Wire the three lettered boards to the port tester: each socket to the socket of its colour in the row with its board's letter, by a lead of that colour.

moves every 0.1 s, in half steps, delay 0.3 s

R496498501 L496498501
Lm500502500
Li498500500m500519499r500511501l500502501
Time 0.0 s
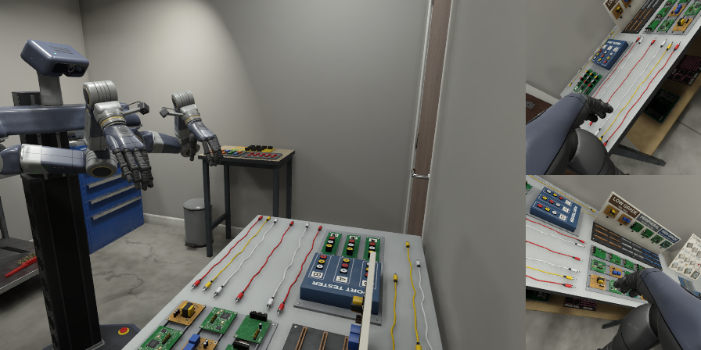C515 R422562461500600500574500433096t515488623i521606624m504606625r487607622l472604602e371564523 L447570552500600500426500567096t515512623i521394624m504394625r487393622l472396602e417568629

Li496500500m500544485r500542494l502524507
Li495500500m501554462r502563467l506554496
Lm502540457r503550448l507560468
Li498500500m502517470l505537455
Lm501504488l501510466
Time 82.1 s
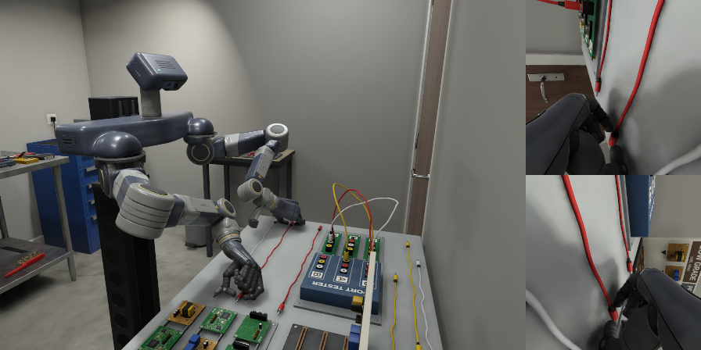C515 R487631434476572434594500465010t517529606i517565608m507544574r490540566l479539560e444564411 L529631550523572566405500533009t518470606i517435607m506457574r490460566l478461560e515556590

Rt501505500i501495500 L500502500t500495500i501504500
R498502501 L500504500
Li500504501
Rt500502500i500495500 Li500504501
Li500504500
Rt500501500i500496500 Lt500499500i501505500
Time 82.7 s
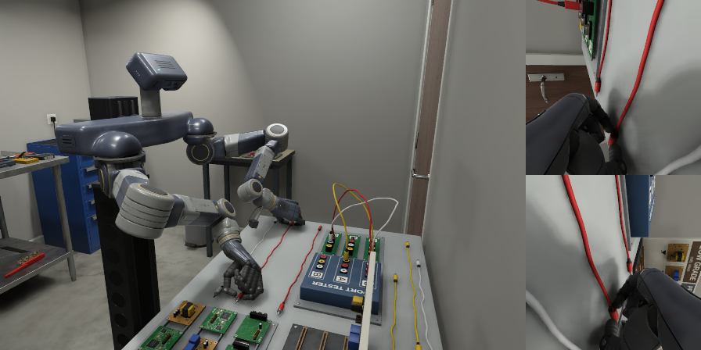C515 R488631434476572434594499465004t517533606i518561607m507544574r490540566l479539560e444564411 L529631550523572566405501533004t517466606i518437607m506457574r490460566l478461560e515556590

Rt500498500i500500501 Lt500498500i501505500
Rt502509495i502491495m500500499r500500499l500500498
Rt503519488i504482488m500500497r500500497l501500497 Lt501497498i501504498m500500499
Rt504525483i506476482 Lt502486491i503514491m500500497r500500498l501499498
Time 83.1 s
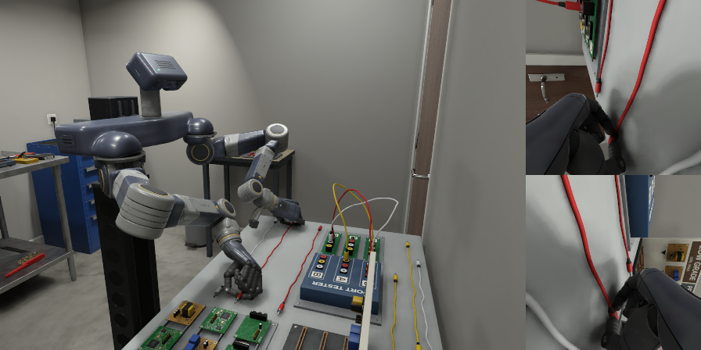C515 R488631434476572434594499465002t517534606i518559608m507544574r490540566l479539560e444564411 L529631550523572566405501533001t517465606i518440608m506457574r490460566l478461560e515556590

Rm500500497r500500497l501501497 Lt503477484i505522483r500500497
Rt504526481i506475480m500500497r500500497 Lt504475482i506524481m500500497r500500497l501500497
Rm500500497l500500498 Lt504474481i506525481m500500497r500500497l500500497
Rm500500497r499500497l500500498 Lm500500497r500500497
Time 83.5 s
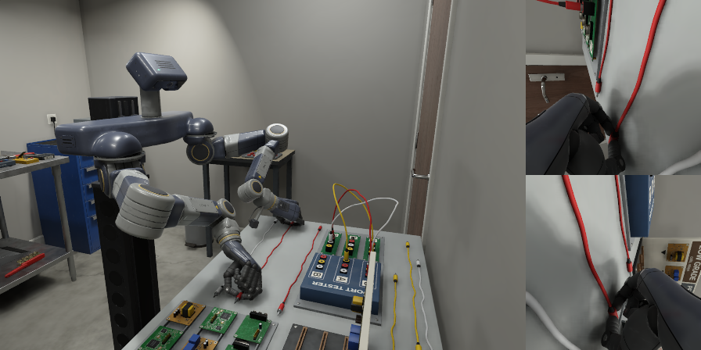C515 R488631434476572434594499465000t518535606i519558607m507544571r490540564l479539557e444564411 L529631550523572566405501533000t518464605i518442607m507457573r490460565l479461559e515556590

Rl501498499 Lm500500497r500500497l500500498
Rm500500498 Li506526480m500500497r500500497l501499498
hold
Rl501500500 Lm500500497r500499497l500499498
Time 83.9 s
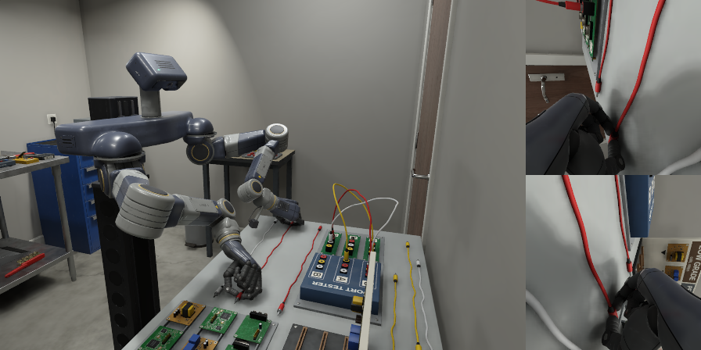C515 R487631434476572434594499465000t518536606i518558608m507544568r490540560l479539555e444564411 L529631550523572566405501533000t518463606i518441608m507457569r490460561l479460556e515556590

hold
hold
Lm500499498r500499499l500499498
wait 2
Lr499499499
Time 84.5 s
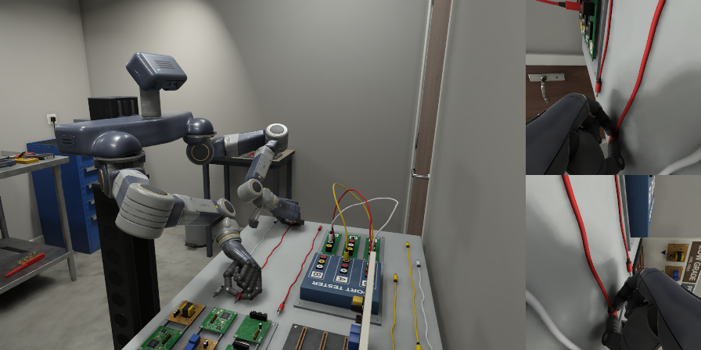C515 R487631434476572434594499465000t518536606i518558608m507544566r490540559l480538554e444564411 L529631550523572566406501533000t518463606i518441608m507456563r490458557l478459551e515556590

hold
hold
Lm500499500r500499500l502503504
hold
Ll502503503
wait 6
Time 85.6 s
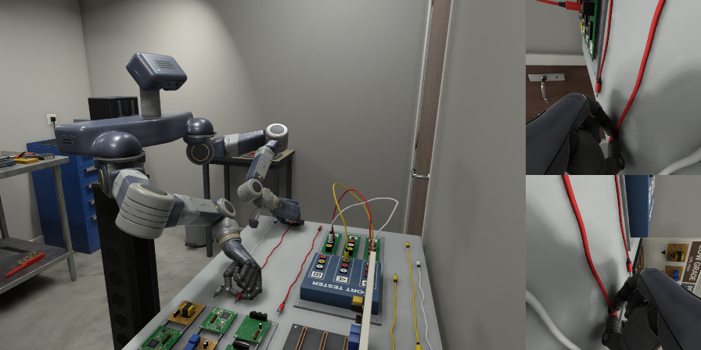C515 R487631434476572434594499465000t518536606i518558608m507544566r490540559l480538554e444564411 L529631550523572566406501533000t518463606i518441608m507455563r490457556l480462554e515556590

R498496501 L496496501
R499486503502500499500 L496488499499500503500
R499474504508500497500e489480493 L497474497492500503500e493478515
R500462506513498495500 L496462495487500505500e488470526
R498452507521498493500 L494452496481500507500
R500446506527500492500 L497446497474500511500
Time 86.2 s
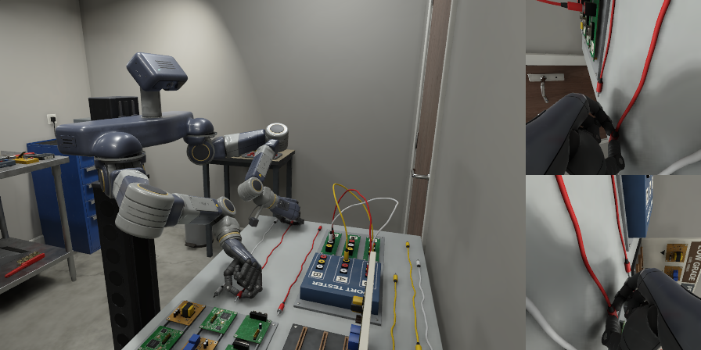C515 R488629434476573435594500465000t518536606i519558608m507544566r490540559l480538554e444564410 L529629550522573565405500533000t518463606i519441608m507455563r490457556l480462554e515555591

R509444507530500489500 L507444491469502513500
R516442509534498488500 L517444483466502512500e467502573
R525440510534498488500 L530442477466500512500e474524558
R534440513534500488500 L542440468466500512500
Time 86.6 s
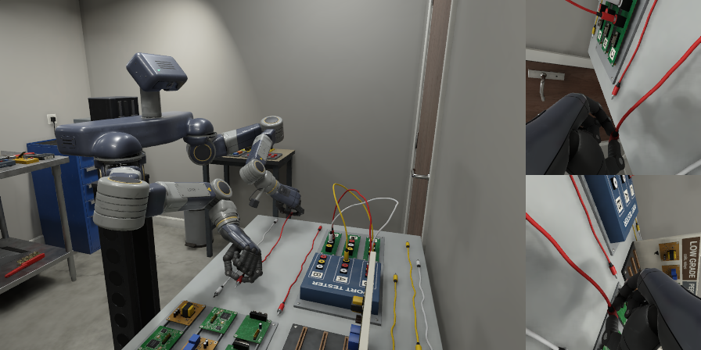C515 R489617436482585451594500466000t518536606i519558608m507544566r490540559l480538554e432558405 L529618548516586549406499533000t518463606i519441608m507455563r490457556l480462554e509548605

R541442515536500489500e482506496 L550440463466502512500
R545444518536498489500e490510497 L555442459464502513500
R547444519534498488500e502514499 L559448456464500513500
R550448520534500488500e511518500 L562454454466500512500
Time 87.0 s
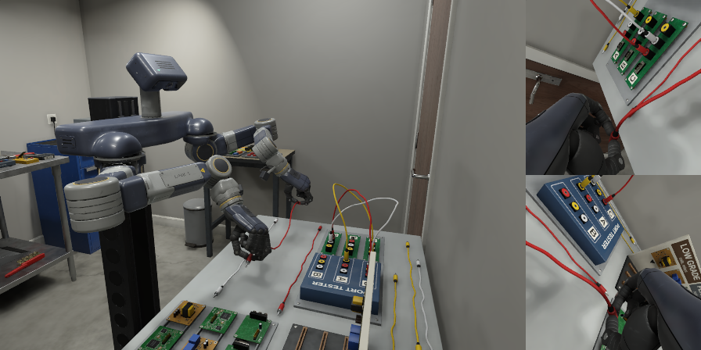C515 R495606440489595472594501467000t518536606i518558608m507544566r490540559l480538554e424558403 L536607541509595529406499534000t518463606i519441608m507455563r490457556l480462554e505551614

R552456522534500488500e515522501 L564464454466502512500
R552462522534500488500e518524504 L565474456466502512500
R551466524536500487500e523528505 L564484458464500513500
R554470525536498487500e526532508 L564490460464500511500
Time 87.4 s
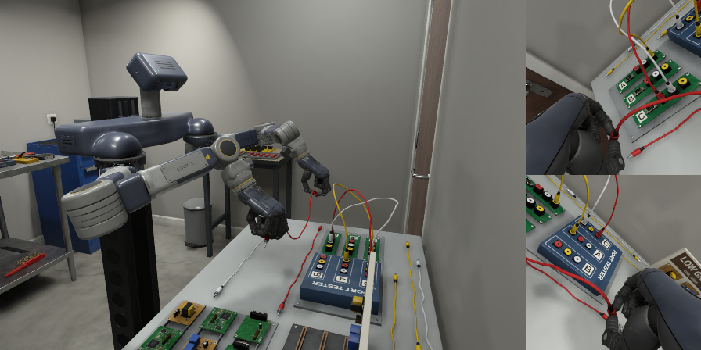C515 R507595445498600498595501468000t518536606i518558608m507544566r490540559l480538554e424560403 L549596530499600503406498535000t518463606i519441608m507455563r490457556l480462554e505555615

R554476525534498488500e529532511 L566498459465502510500
R554482527534500488500e527536510 L566506459466502512500
R556488527534500488500 L566512459466500512500
R557494524534500488500 L564518458466500512500
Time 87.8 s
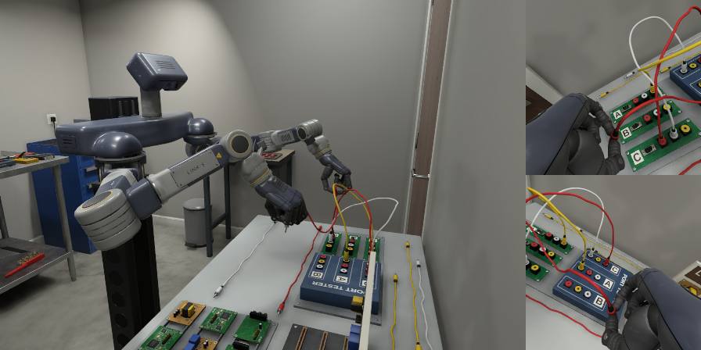C515 R519588451506597524595501470000t518536606i518558608m507544566r490540559l480538554e429566404 L564593520489597477407498537000t518463606i519441608m507455563r490457556l480462554e508563610

R559500522536500487500 L559520456465500510500
R562514518536500487500 L551528452465500510500e510540445
R567536510532500489500 L535536449468500511500
R570558500528500488500 L520544450472500510500
